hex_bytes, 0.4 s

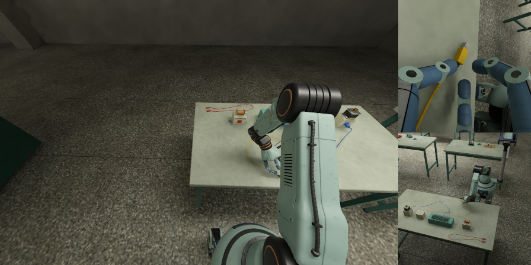R 430 687 291, 52 65 -55, -40 -38 -83, 23, tips 0 -19 147, 17 10 147, -17 10 146. Base. Camera 736, 0 78 62, 100 0 0

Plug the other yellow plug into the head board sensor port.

80B80B8397DA809804D6B800800800800800800800800800800800800
